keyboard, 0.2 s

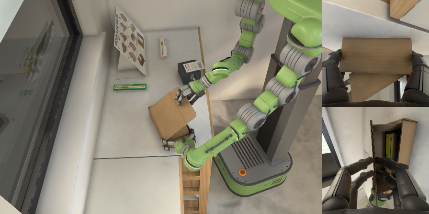R 4 1146 990, -80 54 -27, 51 84 17, 0, tips 19 -11 144, 18 5 142, -18 6 142, -18 -10 144. L -13 1253 845, -27 53 81, -95 0 -32, 126, tips 20 79 142, 18 -78 143, -18 -76 143, -18 79 142. Base. Camera 1302, -6 76 64, 100 8 0

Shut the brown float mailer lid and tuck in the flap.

R> a1 r3 s1 z2 thumb 0 -2 0 index 0 1 0 middle 0 1 0 ring 0 -2 0
